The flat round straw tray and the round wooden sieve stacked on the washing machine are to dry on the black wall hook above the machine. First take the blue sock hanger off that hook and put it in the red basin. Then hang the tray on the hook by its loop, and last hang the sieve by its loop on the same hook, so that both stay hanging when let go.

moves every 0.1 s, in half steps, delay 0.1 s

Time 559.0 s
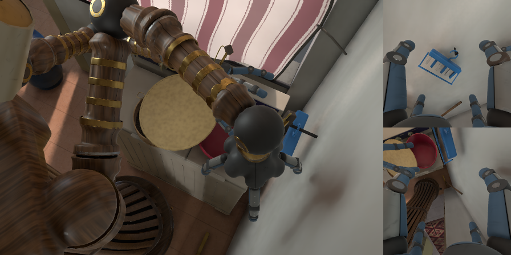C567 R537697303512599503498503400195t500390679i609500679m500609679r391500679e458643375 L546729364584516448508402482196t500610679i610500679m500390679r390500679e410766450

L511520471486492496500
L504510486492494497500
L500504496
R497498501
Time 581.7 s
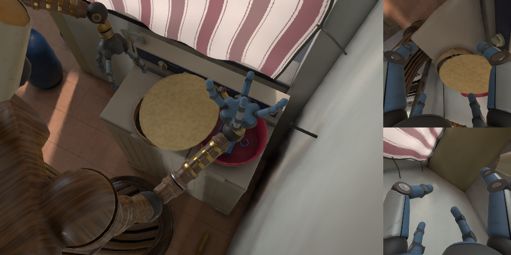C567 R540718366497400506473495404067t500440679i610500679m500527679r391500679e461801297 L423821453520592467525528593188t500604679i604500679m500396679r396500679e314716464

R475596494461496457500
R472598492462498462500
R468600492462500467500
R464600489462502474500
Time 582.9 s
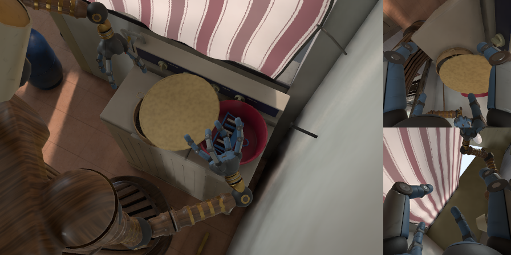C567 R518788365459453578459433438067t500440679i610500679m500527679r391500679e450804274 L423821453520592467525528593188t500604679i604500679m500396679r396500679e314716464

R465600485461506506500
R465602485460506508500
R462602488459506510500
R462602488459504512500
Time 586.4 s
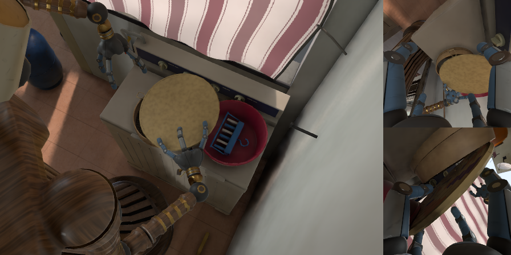C567 R490848388475508596474403502067t500440679i610500679m500527679r391500679e435803256 L423821453520592467525528593188t500604679i604500679m500396679r396500679e314716465

R496500510
R498500503
hold
R499498497
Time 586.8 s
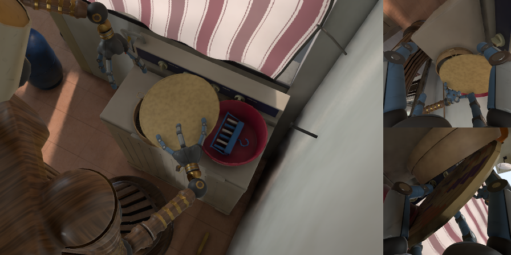C567 R488849392475508596474403502067t500440679i610500679m500527679r391500679e436803258 L423821453520592467525528593188t500604679i604500679m500396679r396500679e314716465

hold
Rt500513500
Rt500510504
Rt500510504
Rt500510503
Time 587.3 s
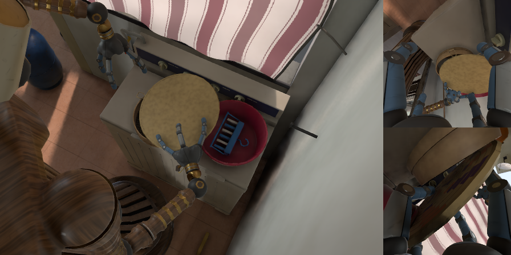C567 R488849392475509596474403502058t500449680i610500679m500527679r391500679e436803258 L423821453520592467525528593188t500604679i604500679m500396679r396500679e314716465

Rt500511503
Rt500511502
Rt500511502
Rt500512501
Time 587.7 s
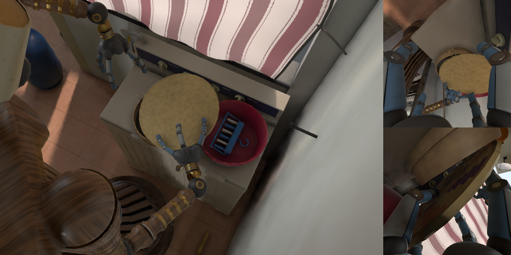C567 R488849392475509596474403502048t500460685i610500679m500527679r391500679e436803258 L423821453520592467525528593188t500604679i604500679m500396679r396500679e314716465

Rt500512500
Rt500515498
Rt500522493
Rt500530487r499499500
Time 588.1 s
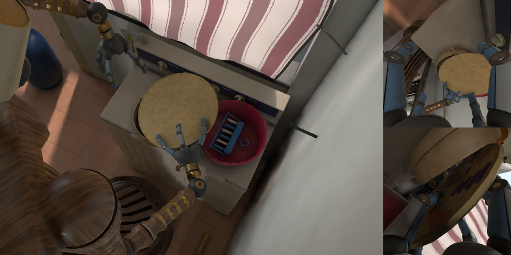C567 R488849392475509596474403502038t500470687i610501679m500527679r391501679e436803258 L423821453520592467525528593188t500604679i604500679m500396679r396500679e314716465

Rt500535482i501496500r499497500
Rt500535481i500492500r499493500
Rt500534480i500487500r500487500
Rt500534479i499487500r501487500
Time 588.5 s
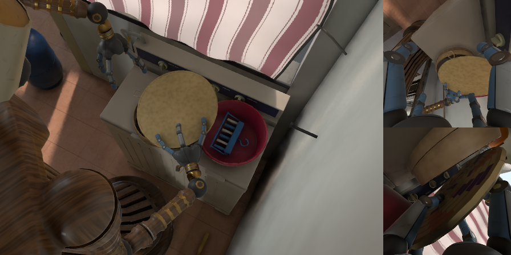C567 R488849392475509596474403502029t500478685i610505679m500527679r390506679e436803258 L423821453520592467525528593188t500604679i604500679m500396679r396500679e314716465

hold
hold
R499492494
R498486492
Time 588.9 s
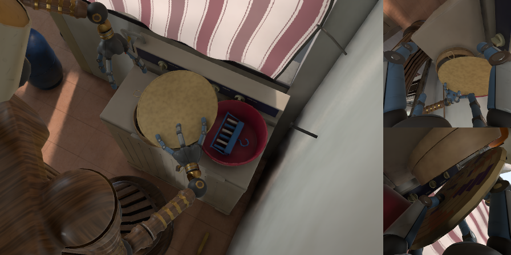C567 R488849392475509596474403502029t500478684i610505678m500527679r390505678e436803258 L423821453520592467525528593188t500604679i604500679m500396679r396500679e314716465

R499476487
R500466481
R501454475
R505446470
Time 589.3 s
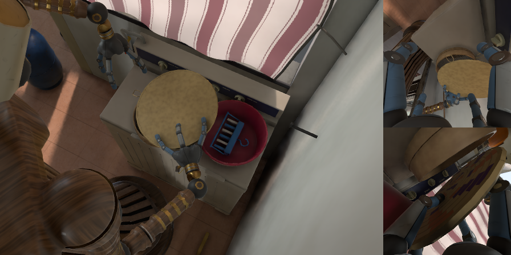C567 R488844390475509596474403503029t500478684i610505678m500527679r390505678e434802255 L423821453520592467525528593188t500604679i604500679m500396679r396500679e314716465

R516444470506500506500
R530446471508498510500
R550448477512498515500
R565448482515498521500
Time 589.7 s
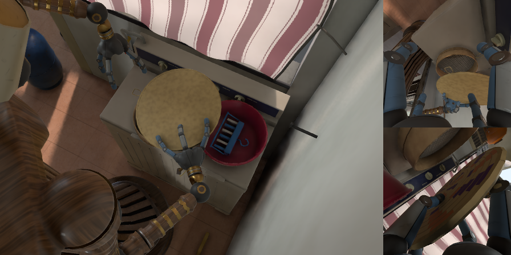C567 R492833384474507596477403501029t500478684i610505678m500527679r390505678e433801251 L423821453520592467525528593188t500604679i604500679m500396679r396500679e314716465

R576450484518498528500
R583452488520498532500
R582452490520498532500
R579452490521498530500
